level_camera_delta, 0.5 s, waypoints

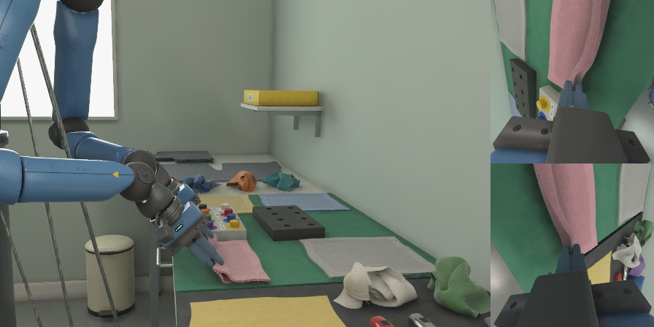R -56 343 937, 66 74 12, 73 -67 13, 5. L -87 342 1107, 66 74 12, -73 67 -14, 5. Base. Camera 1181, 0 15 99, 100 -1 0

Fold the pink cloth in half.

R494510499501500494495 L494510499502500494495 B500500500
